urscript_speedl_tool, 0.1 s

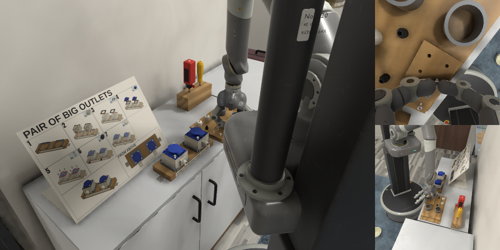R 166 648 892, 0 100 0, 98 0 -19, 2, tips 0 -15 158, 30 124 157, 0 11 160, -30 124 157. Base. Camera 674, 0 58 81, 100 1 0

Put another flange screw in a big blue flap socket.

speedl(in_tool([0.003, -0.001, -0.019, 0.00, 0.00, 0.00]), a=5)
rq_move(255)
set_thumb([0.000, 0.000, 0.000])
set_index([0.000, -0.050, 0.040])
set_middle([0.000, -0.012, -0.008])
set_ring([0.000, -0.050, 0.040])
set_base([0.000, 0.000, 0.00])
